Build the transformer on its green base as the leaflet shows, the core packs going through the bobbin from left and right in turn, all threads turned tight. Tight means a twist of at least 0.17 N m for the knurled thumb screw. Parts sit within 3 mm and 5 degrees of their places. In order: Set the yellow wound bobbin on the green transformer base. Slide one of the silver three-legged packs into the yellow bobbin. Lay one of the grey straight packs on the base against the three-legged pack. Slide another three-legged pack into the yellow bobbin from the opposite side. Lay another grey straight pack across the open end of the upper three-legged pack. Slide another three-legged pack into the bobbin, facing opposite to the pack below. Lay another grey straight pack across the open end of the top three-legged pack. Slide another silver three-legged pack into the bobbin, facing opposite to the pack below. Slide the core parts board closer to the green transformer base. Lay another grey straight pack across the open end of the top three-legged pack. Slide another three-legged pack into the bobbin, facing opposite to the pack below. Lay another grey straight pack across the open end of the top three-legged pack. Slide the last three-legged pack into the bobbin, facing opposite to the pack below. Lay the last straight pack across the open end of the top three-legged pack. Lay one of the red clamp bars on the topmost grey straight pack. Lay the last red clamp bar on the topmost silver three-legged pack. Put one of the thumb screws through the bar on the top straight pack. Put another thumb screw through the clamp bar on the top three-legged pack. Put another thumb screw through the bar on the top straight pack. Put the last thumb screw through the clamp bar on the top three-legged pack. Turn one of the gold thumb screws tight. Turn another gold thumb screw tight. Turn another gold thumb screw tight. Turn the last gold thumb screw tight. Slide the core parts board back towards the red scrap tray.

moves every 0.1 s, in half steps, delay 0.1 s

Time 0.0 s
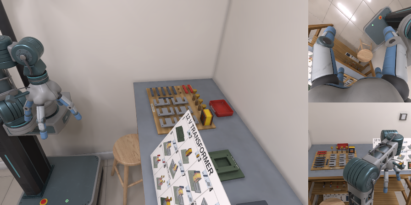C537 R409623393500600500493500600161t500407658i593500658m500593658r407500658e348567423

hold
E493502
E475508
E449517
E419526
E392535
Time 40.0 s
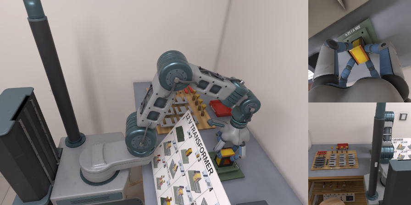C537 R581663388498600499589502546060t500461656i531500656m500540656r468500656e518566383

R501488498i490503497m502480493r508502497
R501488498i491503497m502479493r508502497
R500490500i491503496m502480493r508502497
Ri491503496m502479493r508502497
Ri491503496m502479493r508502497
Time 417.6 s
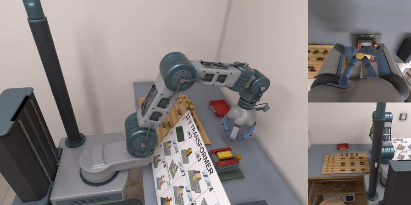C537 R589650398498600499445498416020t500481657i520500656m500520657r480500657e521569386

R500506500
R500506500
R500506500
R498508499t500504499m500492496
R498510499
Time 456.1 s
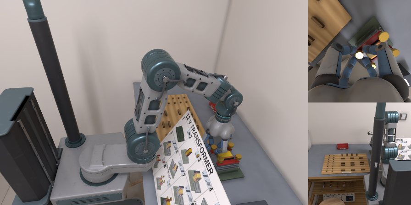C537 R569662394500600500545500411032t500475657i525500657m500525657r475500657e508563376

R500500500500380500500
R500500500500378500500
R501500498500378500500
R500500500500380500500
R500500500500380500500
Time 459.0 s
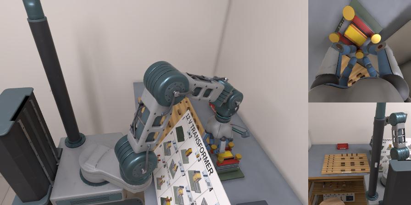C537 R569662394500600500401500490033t500474658i525500657m500526658r474500658e511566364

R500502500500516500500
R500500500500540500500t500505499i496500499m500496499r504500499
R500500500500568500500t500503497i495500496m500494496r506500496
R500502500500594500500t500508494i488500492m500487492r513500492
R500500500500610500500t500512493i483500490m500482490r518500490e499500502
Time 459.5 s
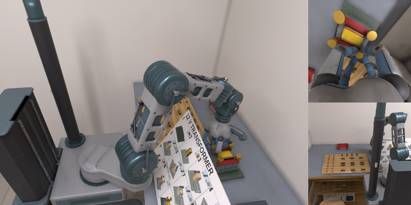C537 R569662394500600500402500518021t500480658i520500658m500520658r480500658e511566365

R500498500500618500500t500511494r517500491
R500496500500620500500t500510495
R500496500500620500500i485500492
R500496500500618500500
R500498500500618500500
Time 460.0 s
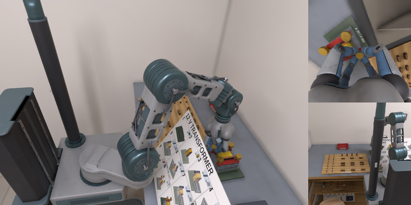C537 R569662394500600500467500594019t500481657i519500657m500519657r481500657e510565366

R500498500500618500500
R500496500500618500500
R500496500500618500500
R500496500500620500500
R500496500500620500500
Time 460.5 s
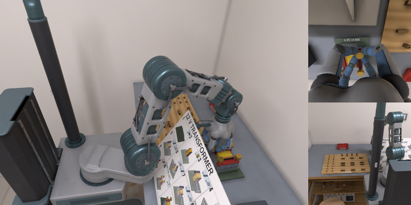C537 R569663394500600500575500566019t500481657i519500657m500519657r481500657e509564370

R501496498500618500500
R501496498500618500500
R501496498500618500500
R500496500500618500500e495498507
R500496500501620498500
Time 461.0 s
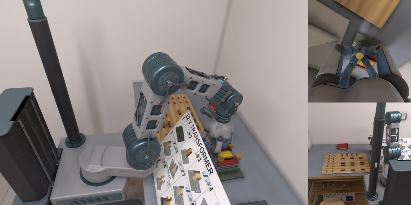C537 R569663394500600500597500475019t500481657i519500657m500519657r481500657e509564373

R501496498501620498500
R500496500500618500500
R501496498500618500500
R501496498500618500500
R500496500501620498500
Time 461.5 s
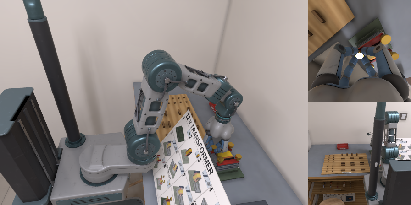C537 R569663394500600500524500403019t500481657i519500657m500519657r481500657e508564377

R500496500501620498500
R500496500500616500500
R500496500500600500500
R500496500500578500500
R500496500500544500500
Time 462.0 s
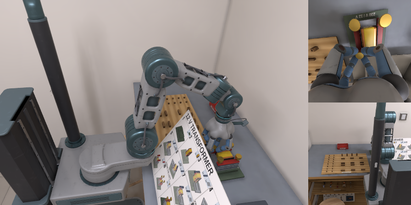C537 R569663394500600500428500430019t500481657i519500657m500519657r481500657e506564382

R500496500500516500500
Rt500508496i487499494m500486493r514499493
Rt500506497i490499495m500489494r511499494
Ri490499495r511499494
Ri490499495r511499494
Ri490499495r512499494
R500494500
R500492500
hold
Rt500507497i488499494m500487494r513499494
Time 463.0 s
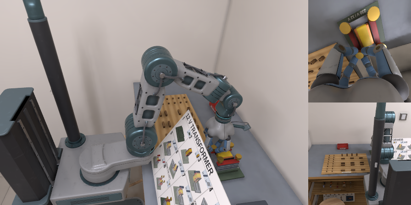C537 R569663394500600500416500446019t500481657i519500657m500519657r481500657e506564383

Rt500509496i486499493m500485492r515499492
Rt500510495i484499492m500483491r517499491
R500500500i484499492r517499491
Ri485499492r517499491
Ri485499492r517499491
hold
R498496499t500506497i491499495m500490495r510499495
R500494500t500501499i498500499m500498499r502500499
R500492500500490500500t500498500i502500500m500502500r498500500
R500494500500466500500t500496500i504500500m500504500r496500500
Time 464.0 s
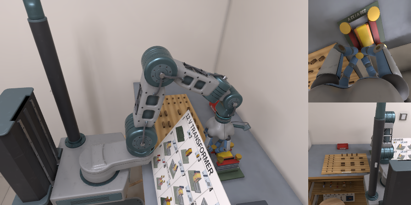C537 R569662394500600500416500445021t500480657i520500657m500520657r480500657e506564383

R498496499500438500500
R498500499500410500500r497500500
R500500500500390500500t500498500i502500500m500502500
R501500498500380500500t500498500i502500500r498500500
R501500498500378500500t500498501i502500501m500502501
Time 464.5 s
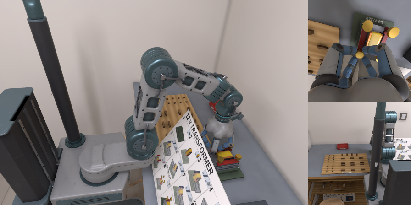C537 R569662394500600500486500401029t500476657i524500657m500524657r476500657e507563380

R498500499500378500500
R500500500500378500500t500499501r499500501
R500500500500380500500i501500500
R500500500500380500500
R500500500500378500500
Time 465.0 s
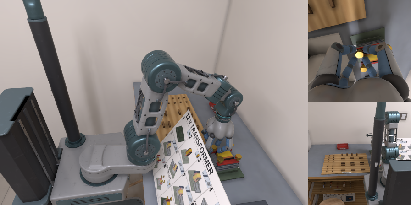C537 R569662394500600500575500434032t500474658i526500658m500526658r474500658e508564376

R500500500500378500500
R500500500500380500500
R500500500500380500500
R500500500500378500500
R500500500500378500500
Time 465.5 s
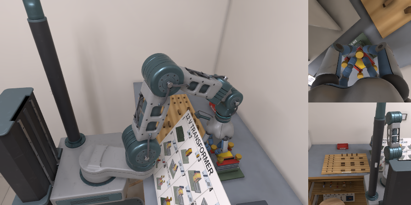C537 R569662394500600500592500538033t500474658i526500657m500526658r474500658e509564372

R500500500500380500500
R500500500498380499500
R500500500498378499500
R500498500500378500500
R500498500500380500500
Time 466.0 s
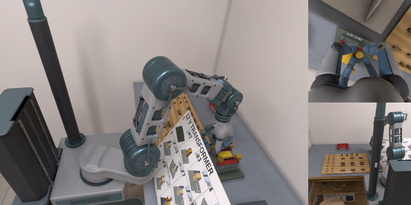C537 R569662394500600500507500600033t500474658i526500657m500526658r474500658e510565368

R500500500500380500500
R500500500500378500500
R500500500500378500500
R498500499500380500500
R500500500500386500500
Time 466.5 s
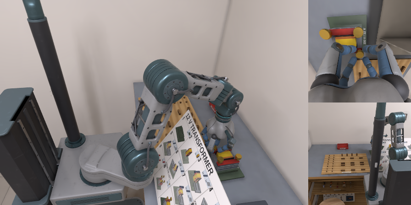C537 R569662394500600500409500541033t500474658i526500657m500526658r474500658e511566365

R500500500500404500500
R501500498500430500500
R500500500500464500500
hold
hold
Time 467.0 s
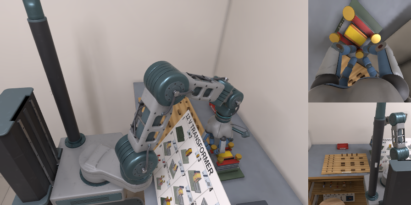C537 R569662394500600500401500490033t500474658i526500657m500526658r474500658e511566364

hold
hold
hold
R500502500
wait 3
R500500500501504498500t500510500i491500500m500490500r510500500
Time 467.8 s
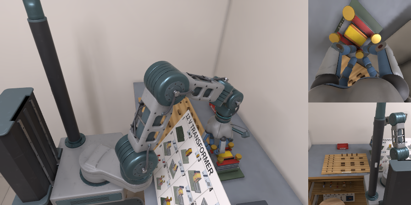C537 R569662394500600500400500490033t500474658i526500657m500526658r474500658e511566364

R500500500501514498500t500512500i488500500m500488500r512500500
R500500500500542500500t500509500i491500500m500491500r509500500
R500500500499570502500t500503497i496500497m500494496r506500496
R500502500500594500500t500507494i489500493m500486491r513500492e502502501
R500502500500610500500t500512492i483500489m500480488r519500488
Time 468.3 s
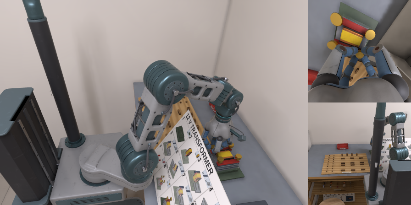C537 R569662394500600500404500527020t500481658i520500658m500520659r480500658e511566365

R500500500500618500500t500511494i484500491m500482490r517500490
R500498500500620500500
R500498500500618500500i485500492
R500498500500618500500
R500498500500618500500
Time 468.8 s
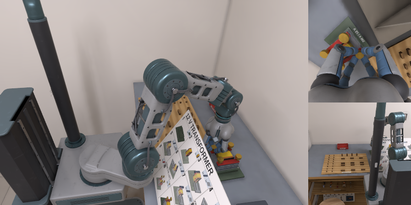C537 R569663394500600500488500599019t500481657i519500656m500519657r481500657e510565367

R500498500500618500500
R500498500500620500500
R500498500500620500500
R500498500500618500500
R500498500500618500500
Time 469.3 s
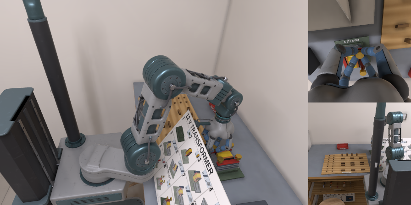C537 R569663394500600500575500566019t500481657i519500656m500519657r481500657e510565369

R500498500500618500500
R500498500500618500500
R500498500500618500500
R501498498500620500500
R501498498500620500500
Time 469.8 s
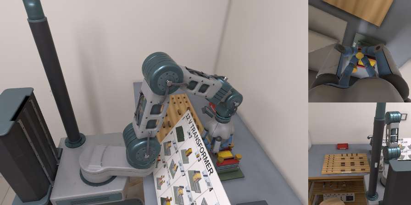C537 R569663394500600500594500465019t500481657i519500656m500519657r481500657e509564374

R501498498500618500500e496498511
R500498500500618500500
R500498500500618500500
R500498500500620500500
R501498498500618500500
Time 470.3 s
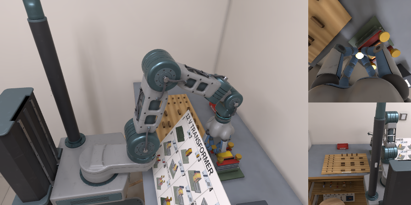C537 R569663394500600500502500400019t500481657i519500656m500519657r481500657e507564379

R501498498498618499500
R500498500498616499500
R500498500500602500500
R501498498501580498500
R501498498500544500500
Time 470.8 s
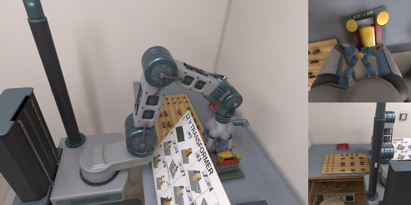C537 R569663394500600500424500435019t500481657i519500656m500519657r481500657e507564383

R500496500500516500500
Rt500508496i488499494m500485492r514499493
Rt500506498i491499496m499487494r511499495
Rt500506497
hold
Rt500507497i490499495r512499494
R501496498
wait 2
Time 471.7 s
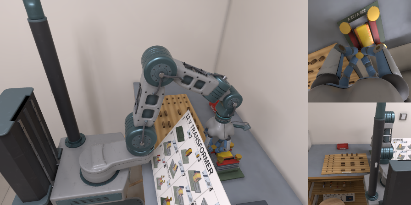C537 R569663394500600500416500446019t500481657i519500657m500519657r481500657e506564384

Rt500503499i495500498m500493497r506500498
R500494500500494500500t500500499i501500500m500499500r501500500
R500496500500474500500t500498500i502500500m500502500r498500500e500500489
R500496500500448500500t500496500i504500500m500504500r496500500
R499498497500416500500t500495500i504500500m500504499r496500499
R500500500500392500500i503500500
